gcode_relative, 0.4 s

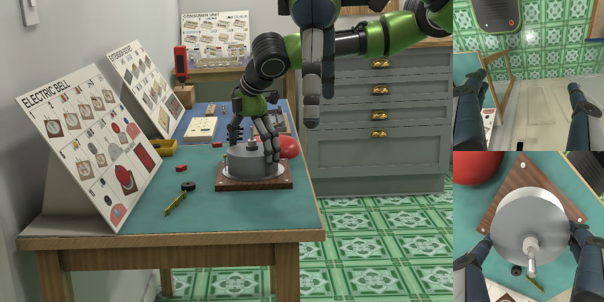R 501 -250 882, 0 0 -100, -69 72 0, 112, tips 0 -63 146, 12 65 147, -12 65 147. L 411 290 1114, 0 0 -100, 17 98 0, 126, tips 0 75 145, 12 -74 147, -12 -74 147. Base. Camera 479 930 1255, 6 -95 -30, -100 -5 -6

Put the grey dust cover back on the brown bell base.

T1 G91 G1 X0.0 Y0.0 Z0.0 A0.0 B0.0 C0.0 S126.1
T1 M100 (thumb) 0.0 -15.5 -2.4
T1 M100 (index) 0.0 13.6 -2.8
T1 M100 (middle) 0.0 13.6 -3.3
